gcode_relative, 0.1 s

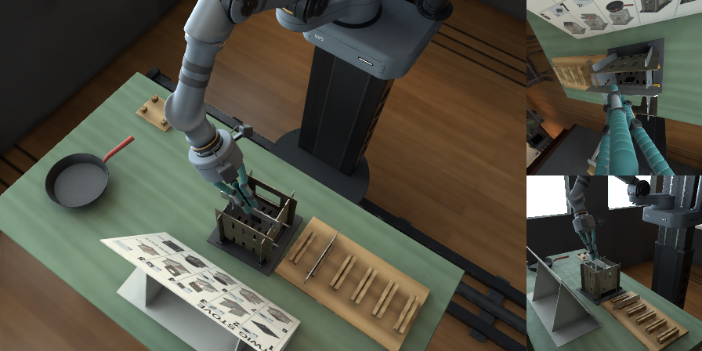R 573 63 956, -4 48 -88, 56 -71 -42, 6. Base. Camera 970 341 1960, -42 -26 -87, -57 82 3

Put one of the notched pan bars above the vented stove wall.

G91 G1 X0.0 Y0.3 Z-4.0 A0.0 B0.0 C0.0 S0.4
